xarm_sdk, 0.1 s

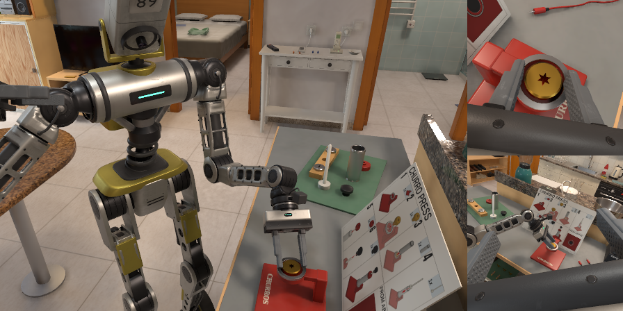R 253 -263 513, 43 90 -11, 83 -34 43, 110. L 556 98 113, 65 -44 -62, -56 -83 0, 46. Base. Camera 946 -384 737, -68 54 -49, 62 79 0
right.set_servo_cartesian([252.7, -262.9, 513.2, 103.9, -63.5, 142.1])
right.set_gripper_position(850)
left.set_servo_cartesian([556.2, 97.8, 113.1, 179.9, -52.0, -33.9])
left.set_gripper_position(353)
base.move(0.0, 0.0, 0.0)

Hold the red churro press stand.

right.set_servo_cartesian([252.7, -263.0, 513.2, 103.9, -63.5, 142.1])
left.set_servo_cartesian([554.1, 103.2, 134.0, 182.8, -51.2, -37.0])
left.set_gripper_position(566)
base.move(-0.1, 0.0, 0.0)
